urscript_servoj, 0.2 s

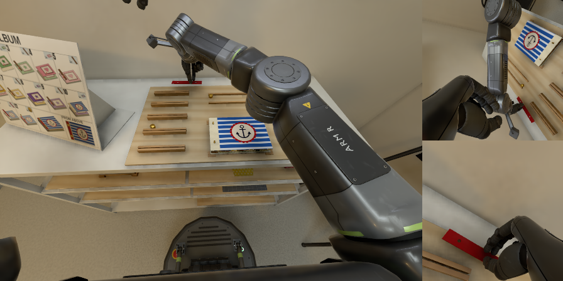R joints 104 -11 -94 30 68 -69 55, 712 50 922, 0 0 -100, 99 -14 0, 6, tips 15 34 124, 23 53 124, 6 57 126, -10 41 61, -22 40 55. L joints 116 31 -52 88 93 -98 -39, 507 118 1209, 55 15 -82, -3 99 16, 10, tips 15 -35 124, 21 -59 126, 4 -59 125, -12 -60 122, -28 -62 109. Torso joints 198. Base. Head -3 47. Camera 143 -3 1270, 57 -4 -82, -5 -100 1
servoj([1.8178, -0.2004, -1.6385, 0.5308, 1.1854, -1.2087, 0.9528]) # right
rq_move(240) # right
set_thumb([0.015, 0.034, 0.124]) # right
set_index([0.023, 0.053, 0.124]) # right
set_middle([0.006, 0.057, 0.126]) # right
set_ring([-0.010, 0.041, 0.061]) # right
set_little([-0.022, 0.040, 0.055]) # right
servoj([2.0322, 0.5350, -0.9082, 1.5293, 1.6316, -1.7026, -0.6770]) # left
rq_move(230) # left
set_thumb([0.015, -0.035, 0.124]) # left
set_index([0.021, -0.059, 0.126]) # left
set_middle([0.004, -0.059, 0.125]) # left
set_ring([-0.012, -0.060, 0.122]) # left
set_little([-0.028, -0.062, 0.109]) # left
set_torso([0.198])
set_base([0.000, 0.000, 0.0000])
set_head([-0.0541, 0.8206])

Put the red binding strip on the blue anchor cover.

servoj([1.8195, -0.1903, -1.6387, 0.5474, 1.1841, -1.2116, 0.9589]) # right
rq_move(255) # right
set_thumb([0.015, 0.038, 0.123]) # right
set_middle([0.006, 0.054, 0.124]) # right
set_ring([-0.010, 0.041, 0.062]) # right
set_little([-0.021, 0.040, 0.055]) # right
rq_move(229) # left
set_index([0.021, -0.059, 0.125]) # left
set_base([0.000, 0.000, 0.0001])
